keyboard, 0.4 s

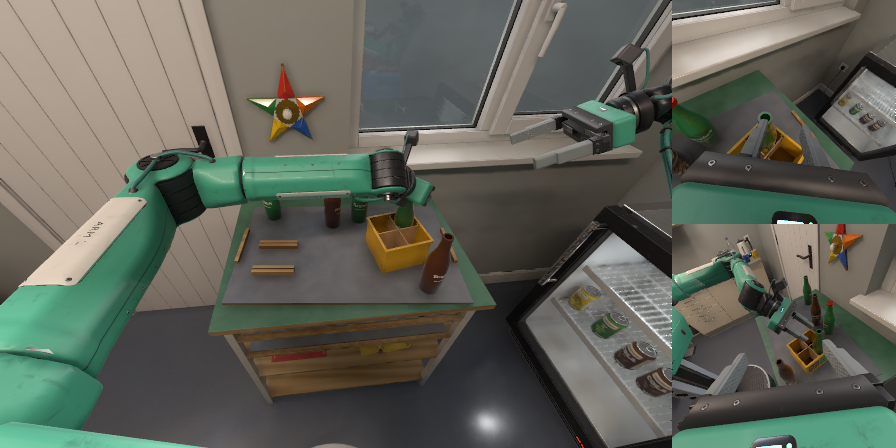R 358 228 454, -86 49 12, 19 10 98, 110. L 203 390 536, 53 62 58, 74 0 -68, 47. Camera 626, 0 68 73, 100 0 0

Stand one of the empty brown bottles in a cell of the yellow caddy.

L> d15 f4 s84 k1 e4 j1 z4
